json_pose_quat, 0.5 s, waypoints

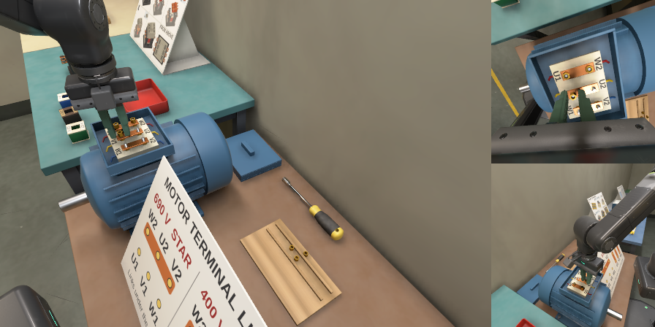R 434 236 258, 0 0 -100, 90 -45 0, 16. Base. Camera 270 -278 629, 52 49 -70, 69 -72 1
{"arm": {"position": [0.434, 0.236, 0.258], "rotation": [0.000, -0.850, -0.527, -0.001], "gripper": 0.016}, "base": [0.000, 0.000, 0.000]}

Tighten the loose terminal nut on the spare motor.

{"arm": {"position": [0.434, 0.237, 0.257], "rotation": [0.000, -0.423, -0.906, 0.000]}}
